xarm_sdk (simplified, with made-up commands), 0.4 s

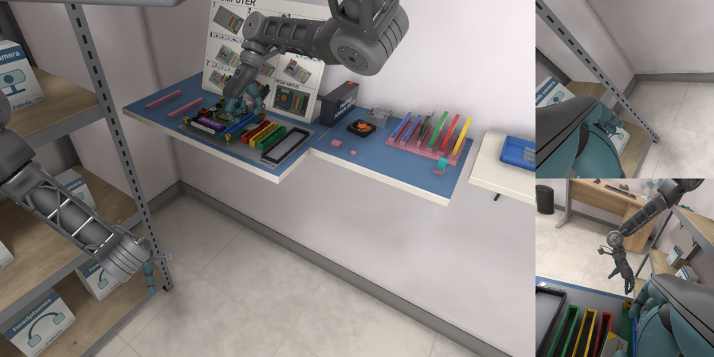R 376 -100 929, -9 -20 -98, -73 68 -7, 29, tips 16 17 107, 16 78 108, 7 44 75, -10 40 66. L 75 111 632, -1 0 -100, -88 -48 1, 96, tips 15 12 123, 21 -106 124, 4 -106 125, -13 -107 122. Camera -371 -267 1364, 76 11 -64, 15 -99 0
right.set_servo_cartesian([375.8, -99.5, 929.4, -176.0, -11.9, -133.4])
right.set_gripper_position(255)
right.move_thumb(16.4, 16.8, 106.6)
right.move_index(15.9, 77.6, 107.8)
right.move_middle(6.5, 43.5, 74.6)
right.move_ring(-9.8, 40.2, 65.8)
left.set_servo_cartesian([75.2, 111.4, 632.0, 179.7, 0.3, -61.4])
left.set_gripper_position(850)
left.move_thumb(15.0, 12.0, 123.1)
left.move_index(21.1, -105.7, 124.2)
left.move_middle(4.0, -106.2, 125.3)
left.move_ring(-12.6, -106.9, 121.5)

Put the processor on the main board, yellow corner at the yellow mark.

right.set_servo_cartesian([382.1, -106.5, 922.9, -175.5, -13.7, -129.8])
right.set_gripper_position(251)
right.move_thumb(15.5, 16.9, 106.9)
right.move_index(15.5, 77.6, 107.7)
right.move_middle(6.6, 43.6, 74.0)
right.move_ring(-9.8, 40.3, 65.8)
left.set_servo_cartesian([74.9, 111.4, 631.9, 179.6, 0.3, -61.4])
